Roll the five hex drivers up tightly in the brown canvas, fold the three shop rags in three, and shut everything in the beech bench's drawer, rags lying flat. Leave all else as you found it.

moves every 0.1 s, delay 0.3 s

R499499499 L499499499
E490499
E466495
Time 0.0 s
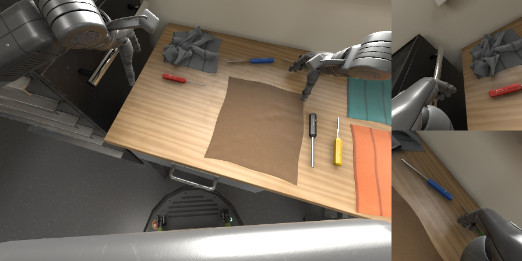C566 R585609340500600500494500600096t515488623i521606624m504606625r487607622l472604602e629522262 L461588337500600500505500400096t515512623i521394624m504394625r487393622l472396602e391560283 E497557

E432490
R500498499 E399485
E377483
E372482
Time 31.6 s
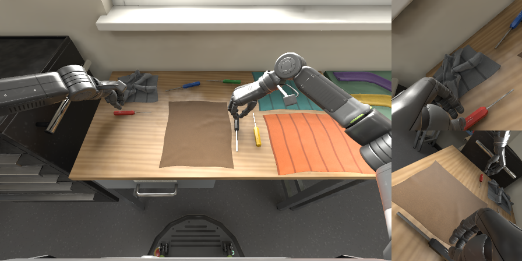C557 R541624348500600500400500500001t515540624i521557626m504554625r488552622l472553609e607581287 L429624361500600500500500400003t515462624i521443626m504445626r488448622l473446609e380550279 E500552

Rt502515495i499492497m500496498 Lt500501499i500497500m500500499
Rt502518493i499491496m500495498 Lt500514503i500485503m501506491r500504497l501501499
Rt502519492i499490495m500495497 Lt500529503i498467503m502513473r502514481l506510492
Rt502516494i499490496m500496498 Lt500542500i497463500m502508459r503516460l509518473
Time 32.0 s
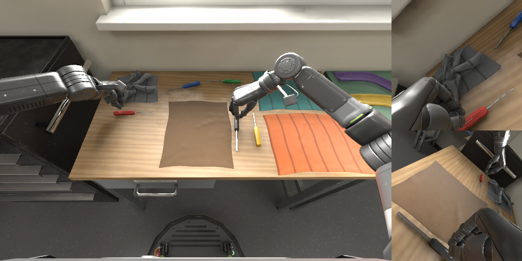C557 R541624348500600500400500500000t515544624i521552626m504551625r488551622l473553609e607581287 L429624361500600500500500400000t515459624i521446625m504449625r488449622l473447609e380550279 E500552

Rt502515493m501496498 Lt501534497i496466495m501499463r501505454l506513459
Rt502515493i499490496 Lt500523496i496479495r500496471l500503465
Rt502513494i499491496 Lt500513497r500496489l499496482
Rt502515493i499490496 Li499496499m500499498l500498494
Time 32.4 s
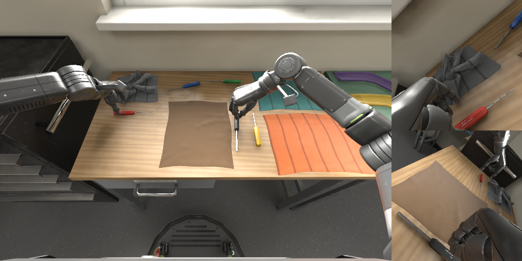C557 R541624348500600500400500500000t514546623i522553626m504550625r488551622l473553609e607581287 L429624361500600500500500400044t515494627i518410628m506461588r491467588l480463590e380550279 E500552

Rt502515492m500495497 Lr500500498
Rt501512494i499492497m499497498 Lm500500499l500500498
Rt501507496i500498499m500496497 Lr500499499
Rt499488502i500515503m501490487r501494494l501498499
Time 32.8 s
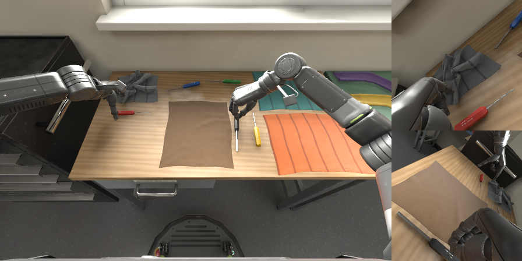C557 R541624348500600500400500500000t515547623i522553626m504550625r488551622l473553609e607581287 L429624361500600500500500400072t515513623i515394624m506456575r491462568l479462562e380550279 E500552

Rt498466504i499536502m502487469r503484476l507488489 Lr500499499l500499499
Rt497453503i496545499m501492461r503486457l509482469
Rt498457499m500502468r501497457l504489458
Rt501474497i495519495m501505484l499500466 Lr500499499
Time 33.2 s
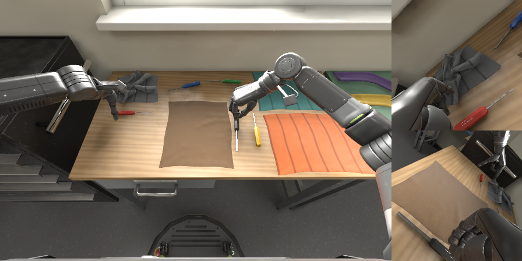C557 R541624348500600500400500500000t516540623i523562628m505544617r489546617l474551608e607581287 L429625361500600500500500400072t515513623i515394624m506456574r491461567l479462561e380550279 E500552

Rt502485496i496508497l498504484
Rt501493498m501502497l500502495
Rt501503500i499499500m500502497r500502497l500501498 Lt500498501i500502501
Rt500511501i499492502m500501498 Lt500493502i500507502
